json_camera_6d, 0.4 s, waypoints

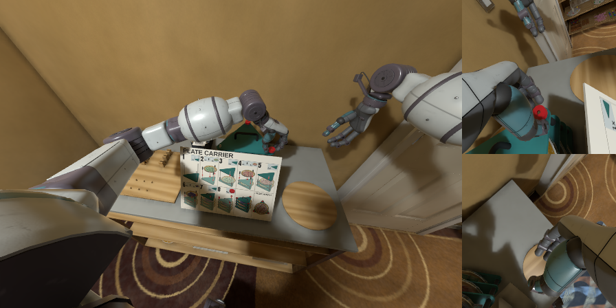R 422 -71 653, -71 55 44, 70 47 54, 44, tips 22 26 153, 30 90 154, 6 90 154. L 190 -27 707, 1 71 71, -94 25 -25, 35, tips 21 -30 153, 30 -86 154, 5 -86 154. Base. Head 22 46. Camera 707, 0 -70 -72
{"right": {"position": [0.422, -0.071, 0.653], "rotation": [-0.090, -0.694, 0.714, 0.700, 0.466, 0.541], "gripper": 0.044, "thumb": [0.022, 0.026, 0.153], "index": [0.030, 0.090, 0.154], "middle": [0.006, 0.090, 0.154]}, "left": {"position": [0.190, -0.027, 0.707], "rotation": [0.351, 0.659, -0.665, -0.936, 0.252, -0.245], "gripper": 0.035, "thumb": [0.021, -0.030, 0.153], "index": [0.030, -0.086, 0.154], "middle": [0.005, -0.086, 0.154]}, "base": [0.000, 0.000, 0.000], "head": [0.384, 0.798]}

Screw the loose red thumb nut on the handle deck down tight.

{"right": {"position": [0.422, -0.071, 0.653], "rotation": [-0.092, -0.695, 0.713, 0.701, 0.464, 0.542], "gripper": 0.045, "thumb": [0.022, 0.026, 0.153], "index": [0.030, 0.090, 0.155], "middle": [0.006, 0.091, 0.154]}, "left": {"position": [0.191, -0.028, 0.707], "rotation": [0.842, 0.383, -0.380, -0.540, 0.604, -0.587], "gripper": 0.035, "thumb": [0.021, -0.030, 0.153], "index": [0.030, -0.086, 0.154], "middle": [0.005, -0.086, 0.154]}, "base": [0.000, 0.001, 0.000], "head": [0.383, 0.798]}
